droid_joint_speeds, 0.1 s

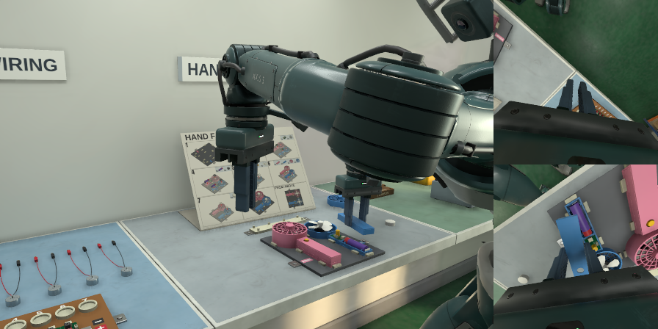R joints 98 38 -118 135 -103 69 -36, 286 -127 68, 1 0 -100, 71 70 1, 31. L joints 107 73 -93 117 100 -99 44, 380 328 232, 1 0 -100, 0 100 0, 12. Torso joints 384. Base. Camera 120 847 417, 44 -88 -21, -89 -45 1

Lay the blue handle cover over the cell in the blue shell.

[-0.07, -0.29, 0.05, -0.17, 0.03, -0.06, -0.62, 0.75, 0.00, 0.00, 0.00, 0.00, 0.00, 0.00, 0.00, 0.89, 0.000, 0.000, 0.000, 0.00]
